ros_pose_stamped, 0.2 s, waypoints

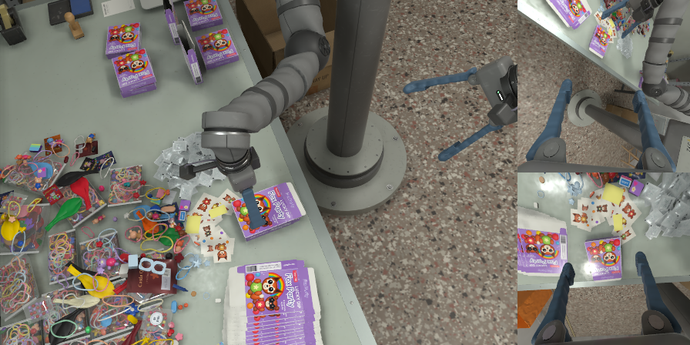R 612 -336 120, -1 2 -100, -92 -38 0, 124. L 574 23 306, -18 -64 -74, -72 -43 54, 124. Camera 1079 -239 1013, -51 -6 -86, 2 100 -8
right_pose: {position: {x: 0.6118, y: -0.3358, z: 0.1200}, orientation: {x: -0.831, y: 0.556, z: 0.011, w: 0.006}}
right_gripper: {position: 0.1240}
left_pose: {position: {x: 0.5737, y: 0.0228, z: 0.3060}, orientation: {x: 0.842, y: -0.403, z: 0.063, w: 0.352}}
left_gripper: {position: 0.1235}

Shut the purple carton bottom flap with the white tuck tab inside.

finished: true
